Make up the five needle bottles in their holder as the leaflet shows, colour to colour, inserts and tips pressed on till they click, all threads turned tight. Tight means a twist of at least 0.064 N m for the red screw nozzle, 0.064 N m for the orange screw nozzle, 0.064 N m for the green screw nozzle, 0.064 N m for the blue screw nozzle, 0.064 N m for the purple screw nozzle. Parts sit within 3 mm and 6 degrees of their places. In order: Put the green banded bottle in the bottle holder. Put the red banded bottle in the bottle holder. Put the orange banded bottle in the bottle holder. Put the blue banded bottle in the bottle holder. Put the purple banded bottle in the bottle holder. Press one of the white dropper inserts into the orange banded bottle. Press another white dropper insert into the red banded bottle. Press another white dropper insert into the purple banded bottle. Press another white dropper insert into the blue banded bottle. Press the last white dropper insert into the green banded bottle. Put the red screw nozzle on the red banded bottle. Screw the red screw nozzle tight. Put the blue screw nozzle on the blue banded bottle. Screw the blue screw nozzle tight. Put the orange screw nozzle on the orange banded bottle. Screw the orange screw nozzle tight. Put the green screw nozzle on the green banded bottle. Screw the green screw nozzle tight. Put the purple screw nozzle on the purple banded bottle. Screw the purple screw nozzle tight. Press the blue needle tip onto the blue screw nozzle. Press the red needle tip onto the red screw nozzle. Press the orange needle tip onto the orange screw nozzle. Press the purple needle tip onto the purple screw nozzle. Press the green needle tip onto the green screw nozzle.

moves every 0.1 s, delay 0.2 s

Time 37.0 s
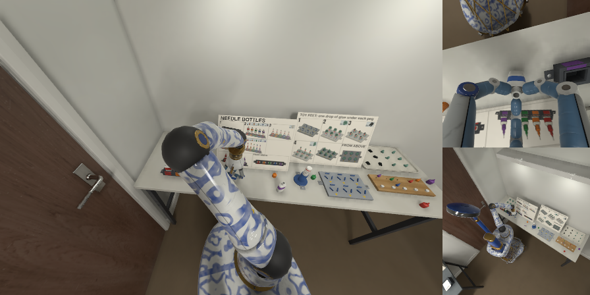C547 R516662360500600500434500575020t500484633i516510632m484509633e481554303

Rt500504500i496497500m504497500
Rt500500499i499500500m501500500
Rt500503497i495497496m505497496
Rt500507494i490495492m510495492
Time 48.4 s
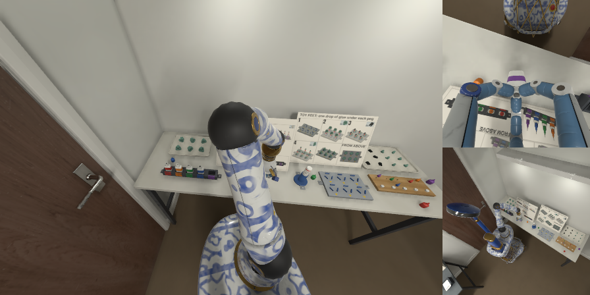C547 R547655352501600500405501532009t500488632i512506631m489506632e503542305

R448494514500506501500e476507488
R449495513500506501500e477509489
R449495513500507501500e477510490
R449495513500507501500e478511492
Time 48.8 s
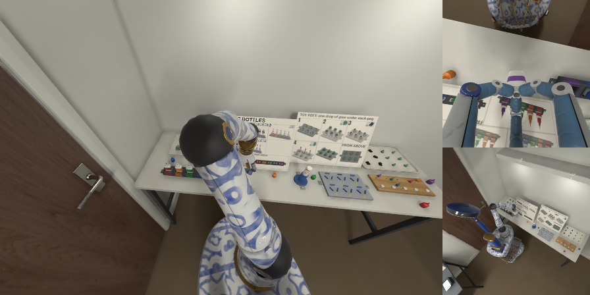C547 R524652359500600500409500542009t500488632i512506631m490506632e491545299

R449495513500506501500e479512494
R454497512500506501500
R461500510500505501500
R472503508500504501500
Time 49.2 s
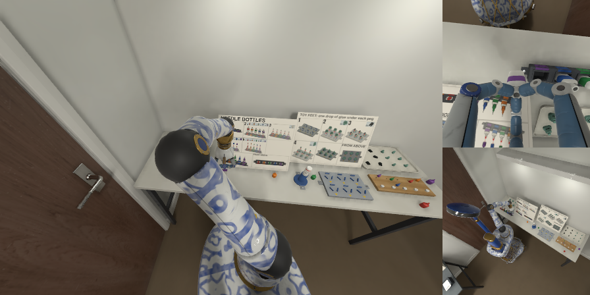C547 R501649364500600500414500552009t500488632i512506631m490506632e481550295

R482506505
R492504503501501501500
hold
hold
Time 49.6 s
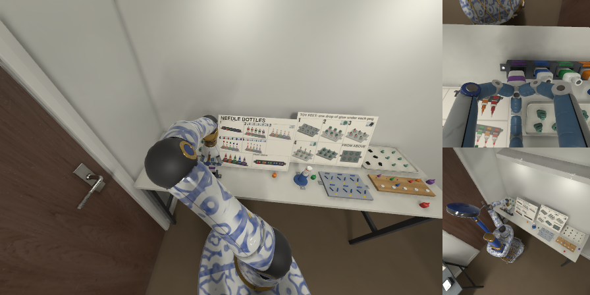C547 R487650368500600499418501557009t500488632i512506631m490506632e475555295

hold
R501508499499502500500
R502516499498505500500e493510507
R502519500e493511508
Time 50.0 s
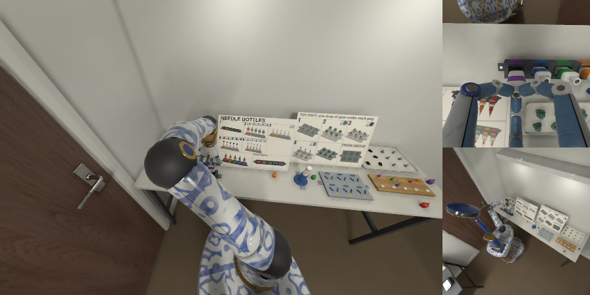C547 R487651368499600500418499558009t500488632i512506631m490506632e475555296

R501518499e495508506
R500515499
R500510500t500506496i491494494m509495494
R501505500t500502499i497498498m503498498
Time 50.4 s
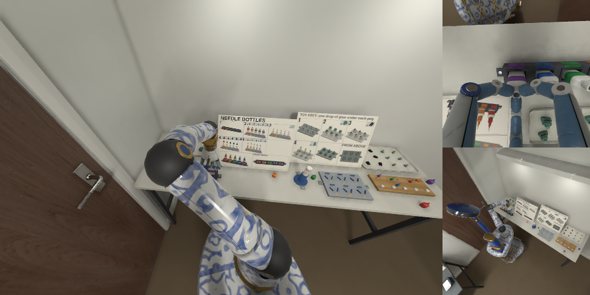C547 R487658368500600498421501561009t500487632i512506631m490506632e473559299

Rt500499500i500501500m499500500
Rt500498500i501501500m499501500
R500501500t500498500i501501500m498501500
Rt500497500i502501500m498501500
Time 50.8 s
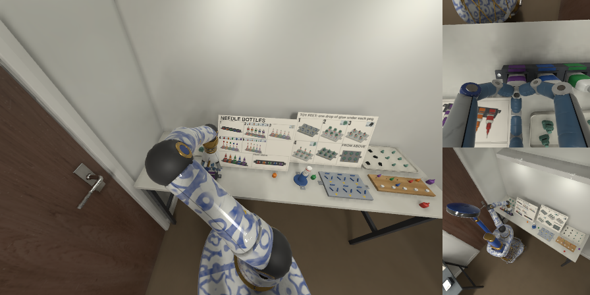C547 R487661368499600499421500561010t500487632i513507632m489506632e472560300

Rt500496500i503502500m496502500
Ri503502500
Ri502501500
Rt500499501m498501501
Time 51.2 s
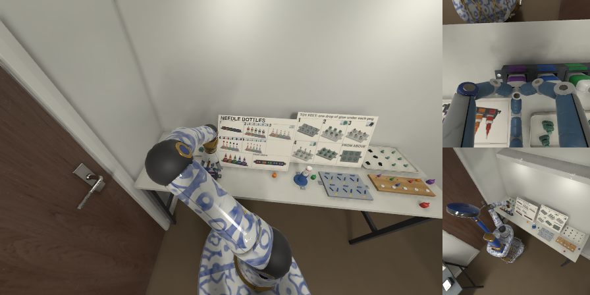C547 R487661368500600499421500561016t500484632i515508632m487508632e472560300

Rt500499501i500500501
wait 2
R500493500t500499500i501501500m499501500
R500484499500501500500
R499476496500502500500
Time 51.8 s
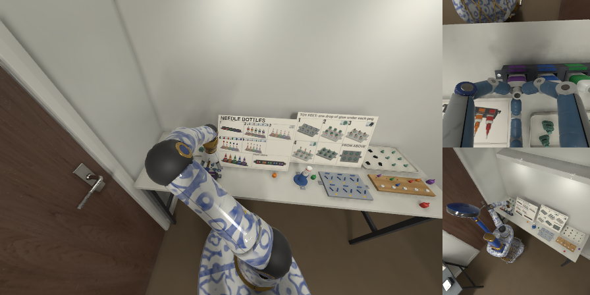C547 R487661368500600499421500561022t500481633i517509633m484509633e472560300

R499471491501503500500e505487482
R498471488501503500500e505486477
R498473486500503499500e506487479
R499479489500503499500e505490483
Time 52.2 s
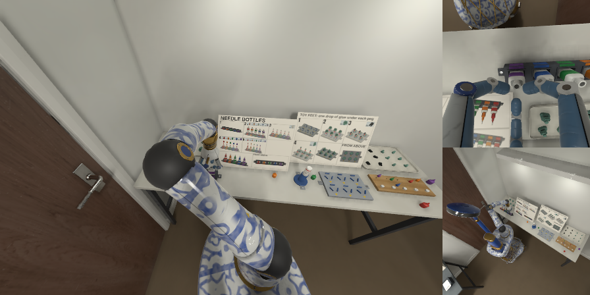C547 R487651366499600500422500563024t500480633i517510633m483510633e474555294

R499486492e503494488
R500493496500501500500
R500498499
R500500500
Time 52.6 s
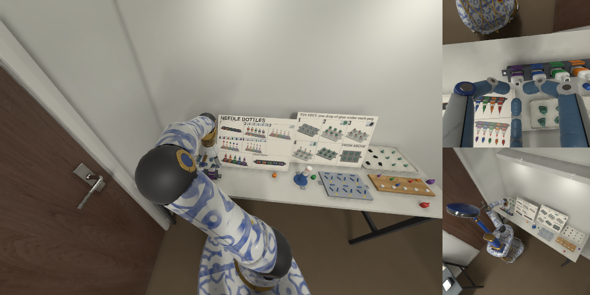C547 R486642361500600500425500566024t500480633i518510633m483510633e477550286

hold
hold
B500497500
B498491500
B496485500
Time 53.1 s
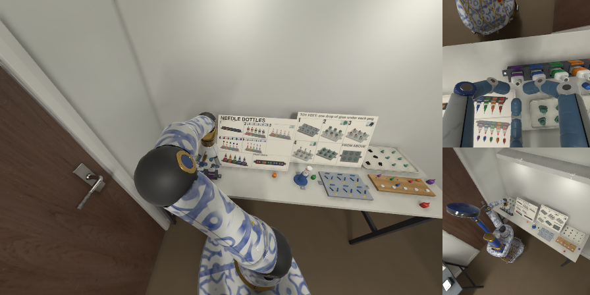C547 R486641360500600500425500566024t500480633i518510633m483510633e477550285

B495479500
B494473500
B493468500
B492463500
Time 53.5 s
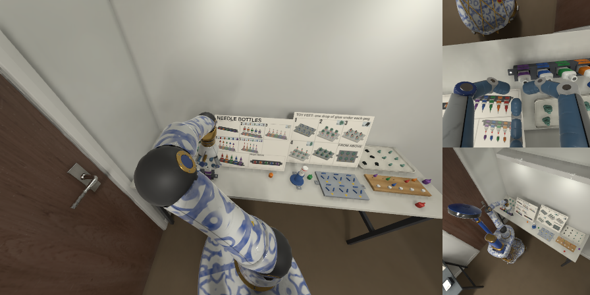C547 R486641361500600500425500566024t500480633i518510633m483510633e477550286

B490458500
B489454500
B489451500
B488448501
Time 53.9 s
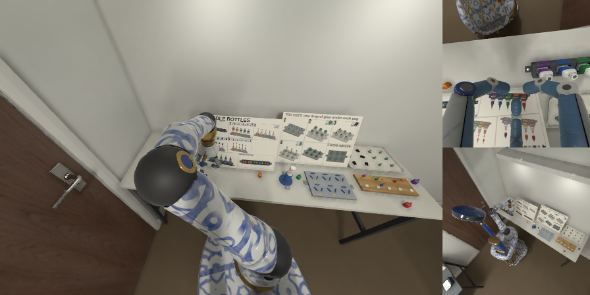C547 R486641360500600500425500566024t500480633i518510633m483510633e477550285

B488446501
B488445500
B487444500
B487443500
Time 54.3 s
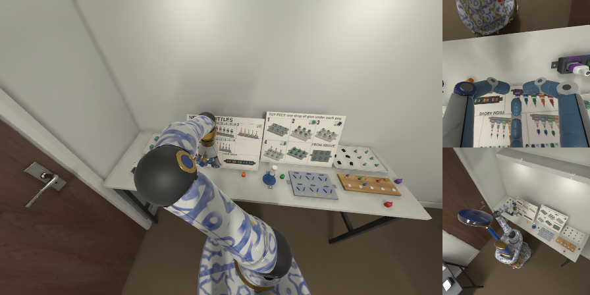C547 R486641361500600500425500566024t500480633i518510633m483510633e477550286

B487444500
B488447500
B488449500
B489451500
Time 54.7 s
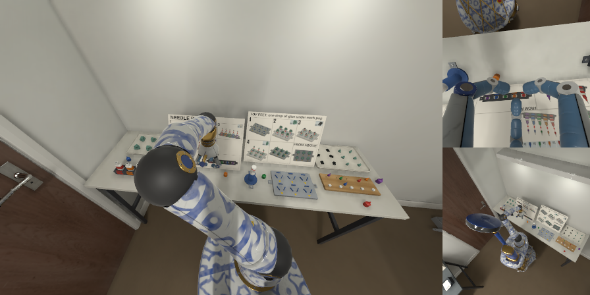C547 R486641360500600500425500566024t500480633i518510633m483510633e477550285

B490454500
B490459500
B491464500
B493469500
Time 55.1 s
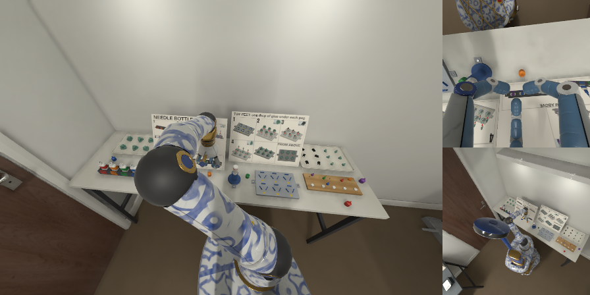C547 R486641360499600500425499566024t500480633i518510633m483510633e477550285

B494474500
B495480500
B497486500
B499492500
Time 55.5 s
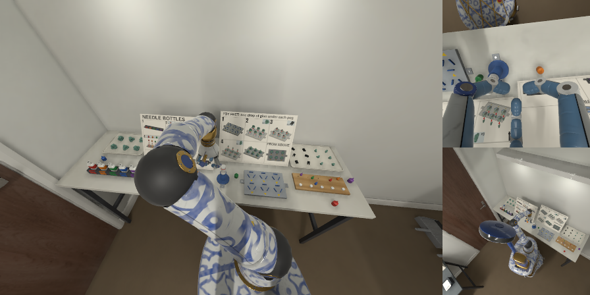C547 R486641360500600500425500566024t500480633i518510633m483510633e477550285

hold
hold
hold
hold
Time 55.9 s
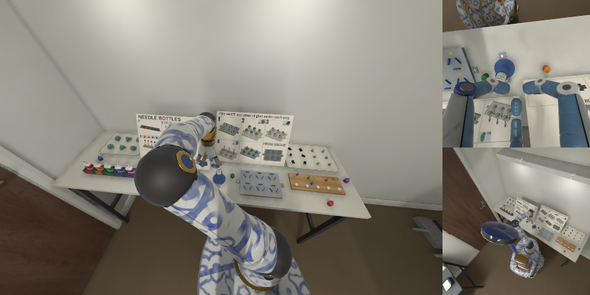C547 R486641360500600500425499566024t500480633i518510633m483510633e477550285

R508496499
R517492498
R530492497
R541494496500501500500e516489502
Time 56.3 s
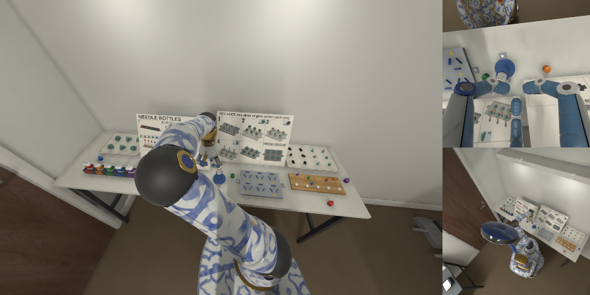C547 R488641360500600500425500566024t500480633i518510633m483510633e478549285

R548497494e516490504
R551500494e518490507
R553502495e519491511
R553504495500501499500e518493514
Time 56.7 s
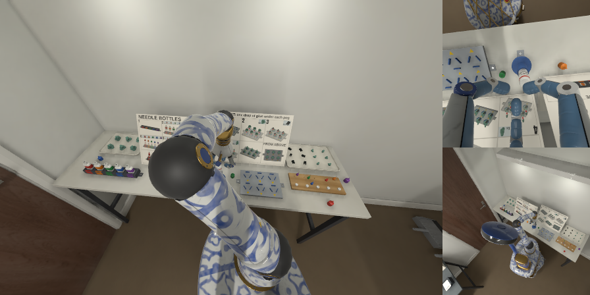C547 R504639358499600500426499567024t500480633i518510633m483510633e485544286

R553506495e518495516
R553508495500501499500e519498519
R553508495e520499521
R553508495e520500523
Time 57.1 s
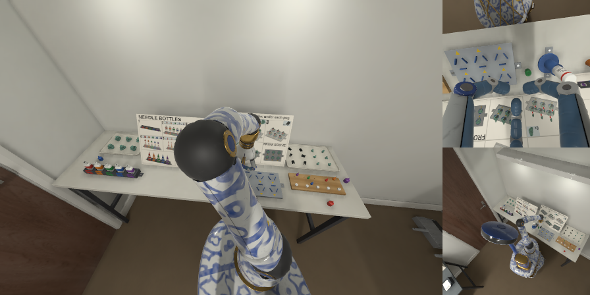C547 R528641356499600500426499568024t500480633i518510633m483510633e494541292

R552509495500501499500e521503525
R552509496e522505526
R553509495499501499500e524507528
R553509495e526508528
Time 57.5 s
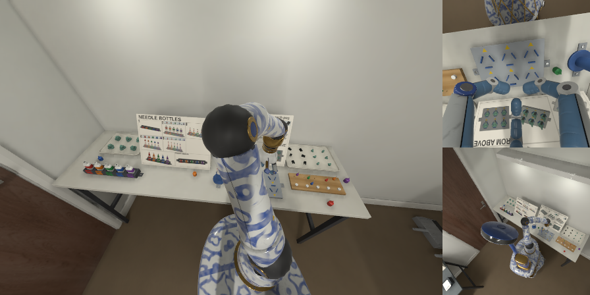C547 R551645353499600500427499568024t500480633i518510633m483510633e504541302

R552509495e528510527
R552509495501501500500e530511525
R552509495e532513524
R553509495e534514523
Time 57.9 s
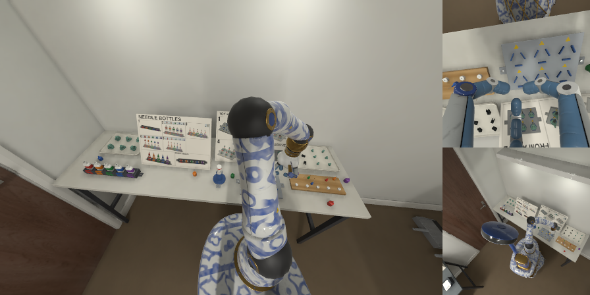C547 R577649350499600499428500569024t500480633i518510633m483510633e520546318

R552509496e535516520
R552509496500501499500e537517518
R552509496e538519515
R552509496501501499500e539520512
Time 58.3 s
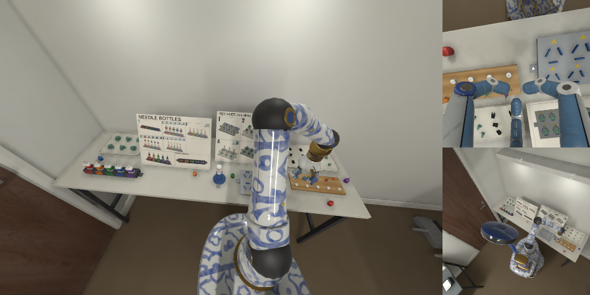C547 R601653348499600499428500570024t500480633i518510633m483510633e536553327

R552509496e540522509
R552508497501501500500e541523506
R552508497e542525503
R550509498e541526500
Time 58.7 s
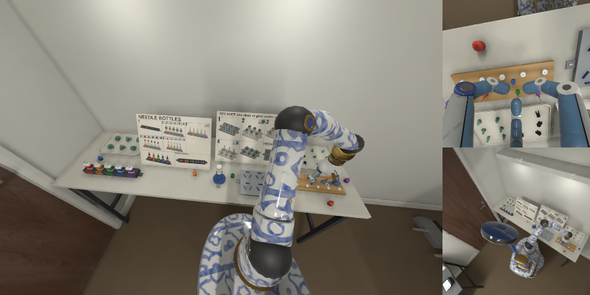C547 R621656346499600499429500570024t500480633i518510633m483510633e550561331

R546509498e537525497
R539510499501501499500e532524496
R528510499
R517510500
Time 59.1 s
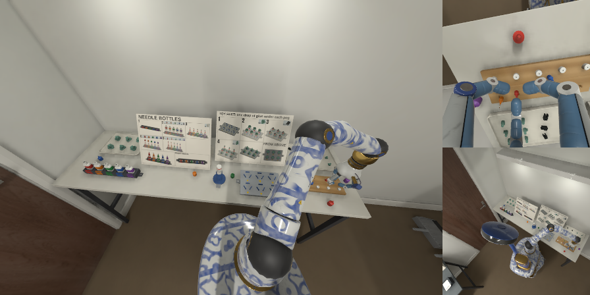C547 R644660344499600499429500571024t500480633i518510633m483510633e569573331

R508506501
R502501501501500499500
hold
hold
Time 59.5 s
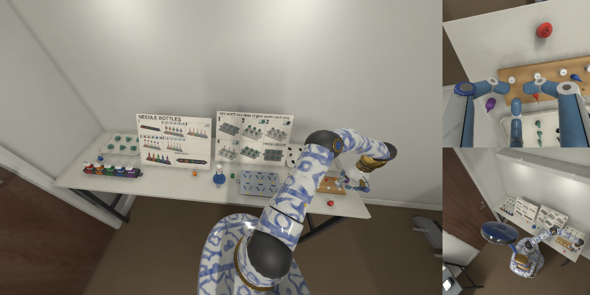C547 R653664344499600499430500571024t500480633i518510633m483510633e577579330

R503506500
R505513499
R505517499
R504517499
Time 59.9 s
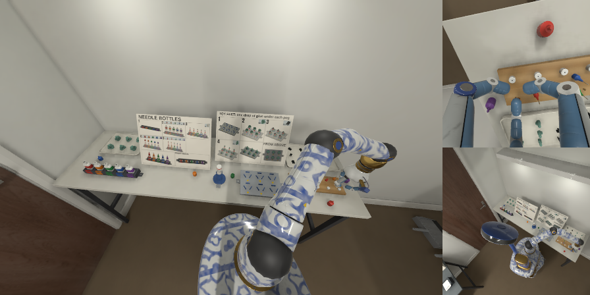C547 R653665344500600500430500571024t500480633i518510633m483510633e577580330

R502515499
R500512500
R499506500
hold
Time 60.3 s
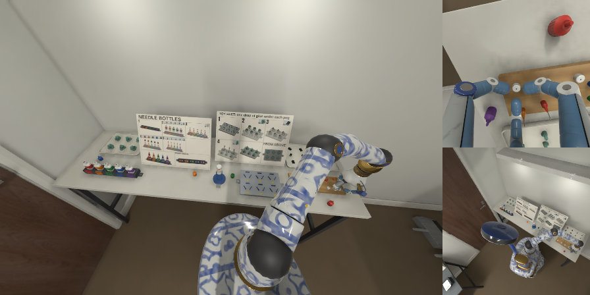C547 R655672344500600500430500571024t500480633i518510633m483510633e580584330

hold
Rt500503500i498499500m502499500
Rt500505500i496498500m504497500
Rt500505500
Rt500504500i496498500m504497500
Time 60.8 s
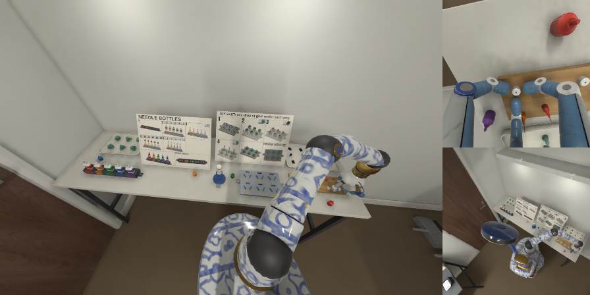C547 R655674344500600500430500571023t500481633i517510633m483510633e580584330

Rt500504500i496497500m504498500
Rt500504500i496497500m504498500
Rt500499500i496497500m505498500
Ri499500500m502499500
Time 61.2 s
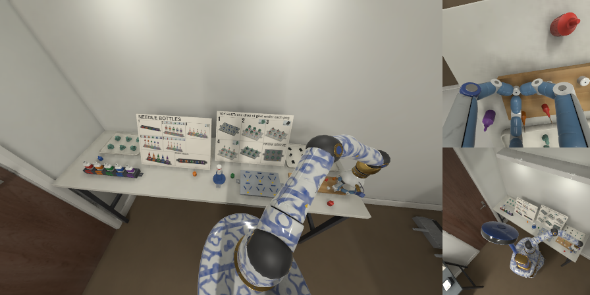C547 R655674344500600500430500571012t500486633i513507633m488507633e580584330

Rt500503498i496498497m503498497
Rt500505498i495498496m505498496
hold
Rm504498497
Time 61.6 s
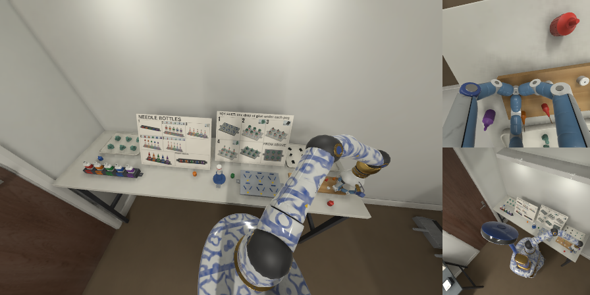C547 R655673344500600500430500571009t500487632i511506633m490505633e580584330

Ri495497497
Rt500504497i495496496m505497496
Ri494496496m506496496
Rt500505497i493495495m507496495
hold
R500500500t500506496i492495494m508495494
R500497500
R500493500
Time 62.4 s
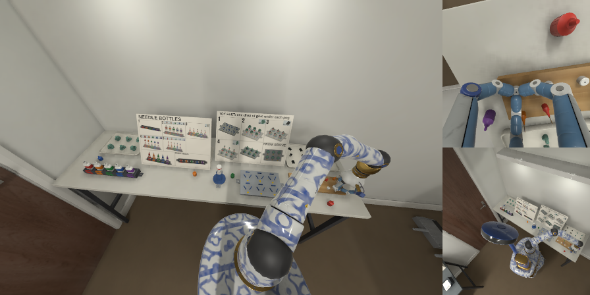C547 R655673344500600500430500571009t500487632i511506633m490506632e580584330

R500488498
R500484496
R499479490e495488498
R499475485e494485496
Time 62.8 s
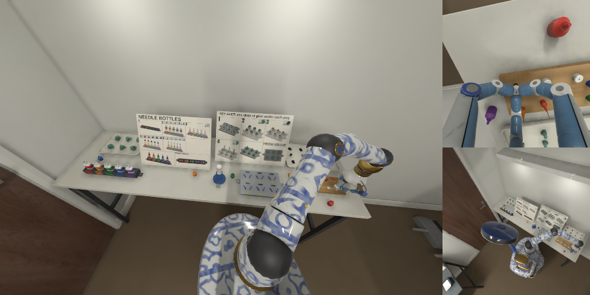C547 R655670343500600500430500571009t500487632i511506633m490506632e580583329

R499478486e496485494
R499484488e497489495
R500491494
R500497498
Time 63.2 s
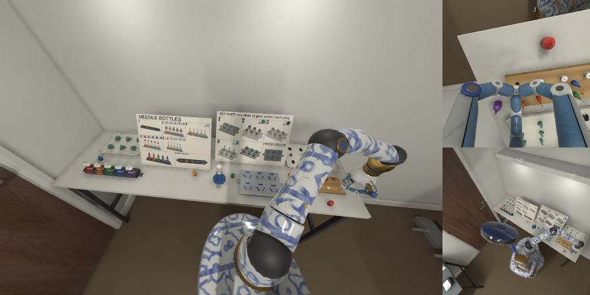C547 R654660337500600500430500571009t500487632i511506633m490506632e577576328

hold
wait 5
Rt500507495i491495493
hold
hold
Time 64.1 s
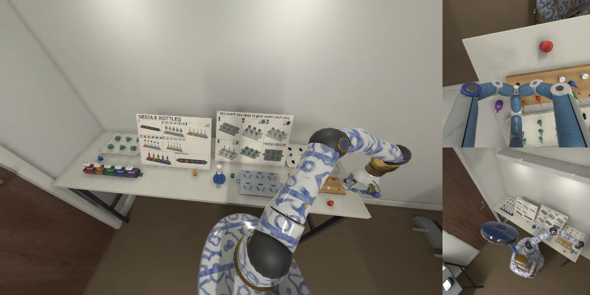C547 R654659336500600500430500571009t500487632i511506633m490506632e577575327

Rt500506496i493495494m507496495 B501502500
Rt500505497i494496496m505497497 B503509500
R500500500 B507518500
B511528500
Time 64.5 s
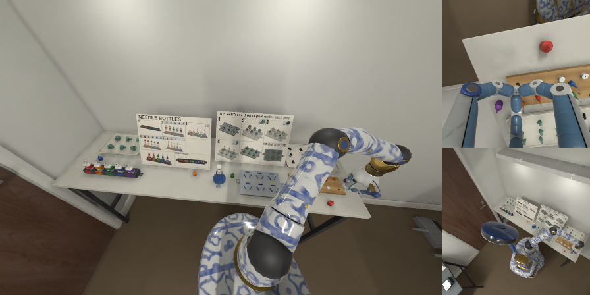C547 R654659336500600500430500571009t500488632i511507633m490506632e577575327

B514537500
B517544500
B520551501
Ri493495495m506497496 B522556501
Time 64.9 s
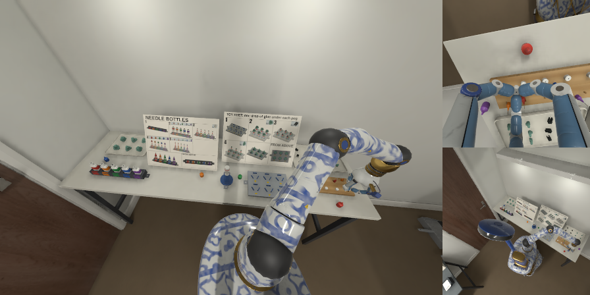C547 R654659336500600500430500571009t500488632i511507633m490506633e577575327

Rt500505496 B523559500
B524560500
Rt500506496m507496495 B524561500
B523560500
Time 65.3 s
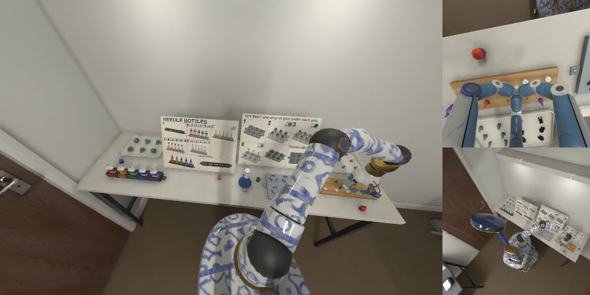C547 R654659336500600500430500571009t500488632i511507633m490506633e577575327

Ri492495494 B522556501
B520551501
B517545500
R500500499 B515538500
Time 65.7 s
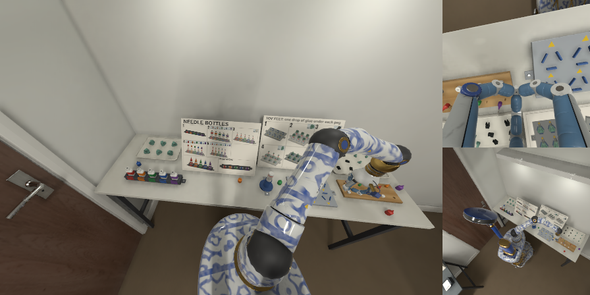C547 R654659336500600500430500571009t500488632i511507633m490506633e578575327

Rm508496495 B512530500
B508520500
Rt500507495i491494493m508495494 B504510500
hold
